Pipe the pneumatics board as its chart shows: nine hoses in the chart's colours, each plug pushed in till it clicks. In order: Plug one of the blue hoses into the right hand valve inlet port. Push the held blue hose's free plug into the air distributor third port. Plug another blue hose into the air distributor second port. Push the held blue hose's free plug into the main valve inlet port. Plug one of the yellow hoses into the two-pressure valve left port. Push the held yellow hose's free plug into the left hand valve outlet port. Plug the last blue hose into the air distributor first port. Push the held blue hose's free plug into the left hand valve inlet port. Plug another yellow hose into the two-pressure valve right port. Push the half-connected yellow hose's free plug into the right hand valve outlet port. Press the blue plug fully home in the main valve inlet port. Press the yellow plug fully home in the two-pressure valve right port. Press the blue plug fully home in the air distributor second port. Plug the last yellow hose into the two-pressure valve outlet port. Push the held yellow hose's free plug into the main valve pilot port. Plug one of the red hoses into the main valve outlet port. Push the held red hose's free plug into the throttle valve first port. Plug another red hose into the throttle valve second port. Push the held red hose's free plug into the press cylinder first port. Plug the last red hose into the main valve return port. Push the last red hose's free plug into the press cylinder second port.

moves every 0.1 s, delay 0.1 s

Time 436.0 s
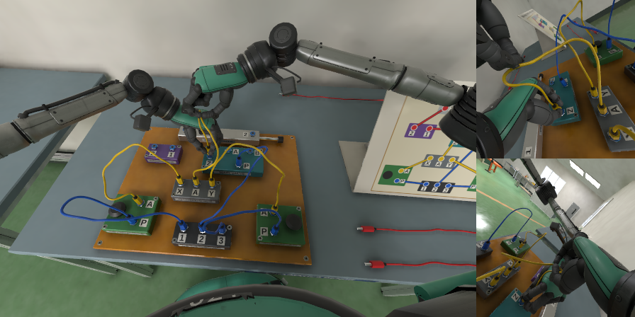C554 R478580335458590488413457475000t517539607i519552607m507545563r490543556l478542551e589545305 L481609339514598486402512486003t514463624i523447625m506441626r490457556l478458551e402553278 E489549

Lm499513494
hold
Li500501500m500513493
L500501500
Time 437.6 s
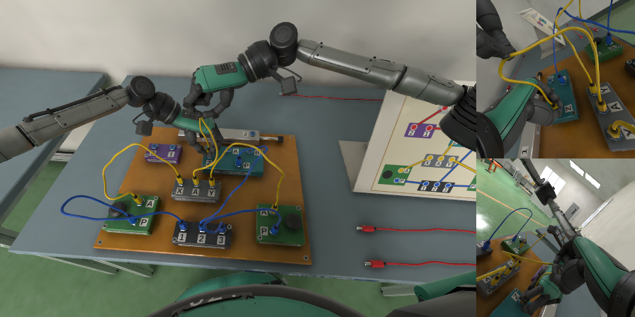C554 R479580336458590489413457475000t517539607i519552607m507545563r490543556l478542551e589546306 L481613339515598486402513486001t515461623i523451623m505441625r490457556l478458551e403554279 E489549

L499500500
L500499500m500513494
L500498500
hold
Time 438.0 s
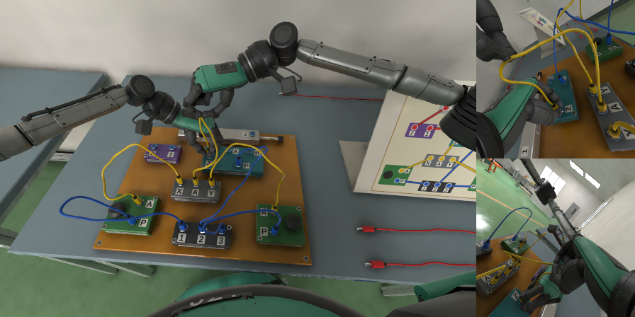C554 R479580335458590488413457475000t517539607i519552607m507545563r490543556l478542551e589545305 L481612338514598486402512486001t514462624i523451623m507441625r490457556l478458551e402554278 E489549

Lt497491497i500499501m499510496
hold
Lm499512495
Lt498491497
hold
L499498500
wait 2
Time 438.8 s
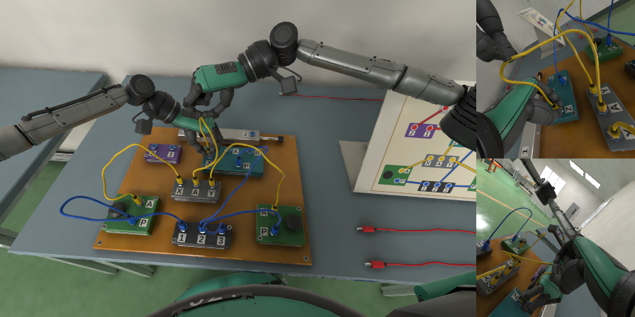C554 R479580335458590488413457475000t517539607i519552607m507545563r490543556l478542551e589545305 L481612338514598486402512486002t514463624i523449624m506441626r490457556l478458551e402554278 E489549

Lt499492497i500502499m500509496
R499501500t500501499i500501499m500500502r500499502l500499501 L500499500t500497499i500501500m500503499
Rt499489500i498513500m500500504r500499504l501499502 Lt500501500i500499500m500499500
Rt499484499i498517500m500499509r500498508l501498507 Lt500501500i500498500
Rt499483501i497518501 Lt499502500i500497500m500498500
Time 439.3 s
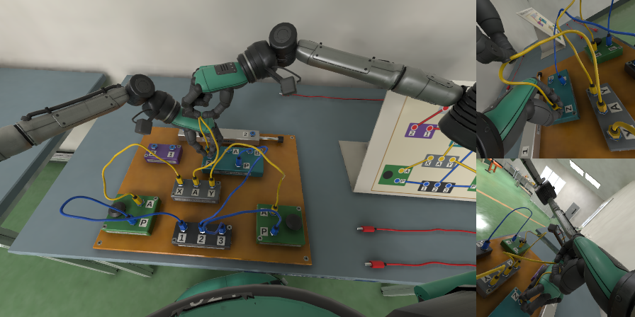C554 R478580336458590488413457475003t517534606i518559607m507544566r490542559l478541553e589546305 L481612339514598486402512486004t515464624i523449625m506440626r490457556l478458551e402554278 E489549

Rt500489502i499511501m500499507 L500500500t500503500i500497500m500498500
Rt500494500i499506500r500500502l500499502 Lt500506500i500492500m500495499r500501501l500501501
Rr500500502l500500501 Lt500510500i500484500m500490499r500501502
Rt500499499l500500501 Li501482500m500493499r500502506l500501504
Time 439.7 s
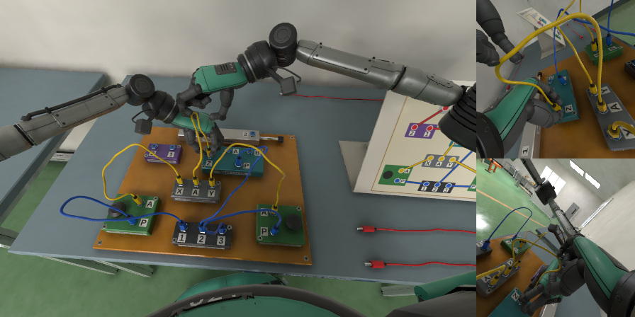C554 R478580336458590488413457475024t517520607i516574608m507543574r490541565l479539559e589546305 L481612339514598486402512486014t514468624i523443624m506436626r490458556l478459551e402554278 E489549

Lt501505500i500489501m500497500r500501504l501503505
Lt501502500i500497501r500501507l501502506
Li500502501l500500503
L500500499r500501504l500499503
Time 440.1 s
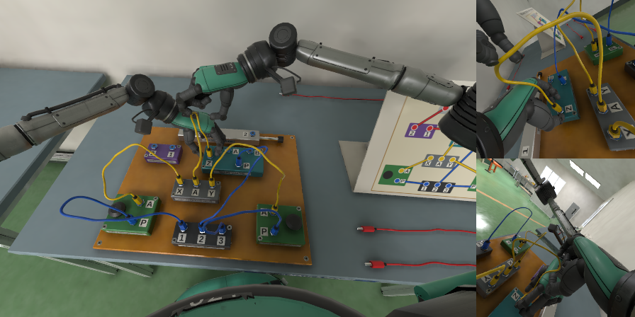C554 R478580336458590488413457475024t516519606i516574607m507543574r490541566l478539559e589546305 L481612339514598486402512486030t515475624i523429625m506431625r490459563l479461557e402554278 E489549

Ll501500502
Ll501500501
Ll501500501
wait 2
R502493500t501505500i501495500 L500497501t500501500i500499500m500499500
R504485500t501510500i501489500 L498493504
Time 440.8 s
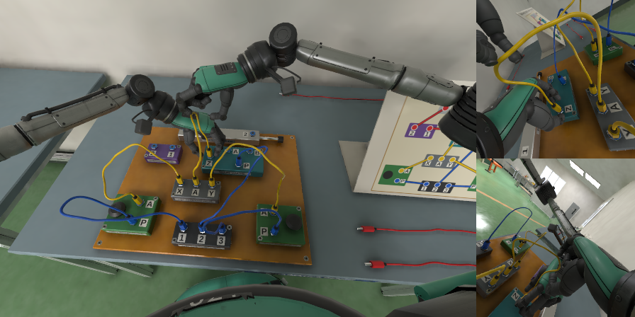C554 R478580336458590488413457475024t516519606i516574607m507543574r490541566l478539559e589546305 L481612338514598486402512486029t515475624i524431626m506431625r490460566l479461559e402554278 E489549

R505475500t501511500i501489500e504488500 L493488510
R505468500i500495500e505483500 L487486516
R505463500500501500500t500499500 L478486521
R509465499499502500500t499496499i500498499m500500498r500500499l501500499 L471488524
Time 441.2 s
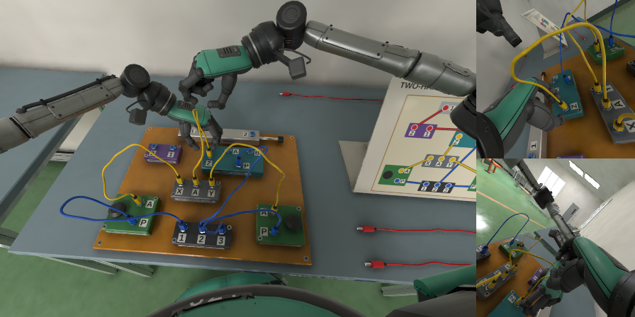C554 R480571336458590489413457475009t518530606i518564608m507543574r490541566l478539559e591541305 L478608343514598486402512486031t515476624i524430626m506430625r490460566l479461559e403552279 E489549

R522476497498506499500t500497500i500498500m499500500r500499500l501500500 L469488526
R536489496498510497500t500503500 L469487525
R547498495498513496500l500500501 L474481520500500500500e508487509
R551501494498514496500t500501500i500499500 L478475514e504484507
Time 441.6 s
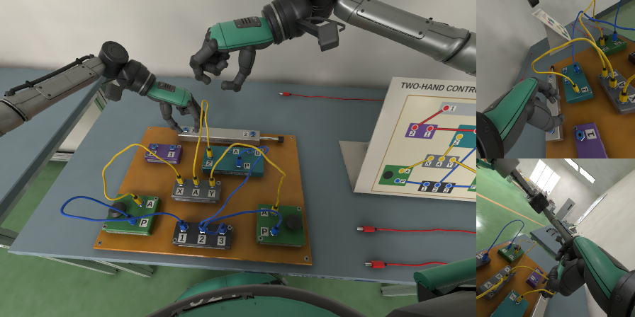C554 R490560335460591491410459484010t517528606i518563608m506543574r490540566l479539559e600536299 L465602354515598486402513486031t515476624i524430626m506430625r490460566l479461559e407550282 E489549

R551502494497514496500t500502499i500496499m500501499r500501499l500500499 L485467507e499483503
R551502494497514496500t500499500i500499500m500501500r500501500l500499500 L489461501e494483500
R551503494497515495500t500503499i500498499m500500499r500501499l500500499 L490458498e491482498
R551503495497515495500t500501500i500502500m500500501r500500501l500500501 L491459497500499500500e490483496
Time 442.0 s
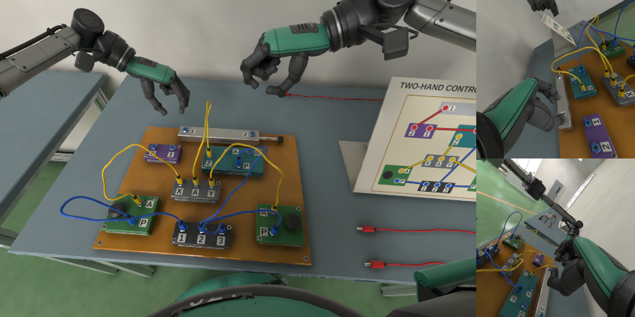C554 R512561333464593497407464506007t517531606i518561607m506543573r490540566l479539559e615533281 L458589358515598486402513486031t515476624i524430626m506430625r490460566l479461559e407543284 E489549

R551503495497514496500i500501500 L487465493500496499500
R551502495497514496500t500500501 L482472487500492499500
R550502495497514495500 L477479482501488499500
R550503494497514495500 L475483479501486498500
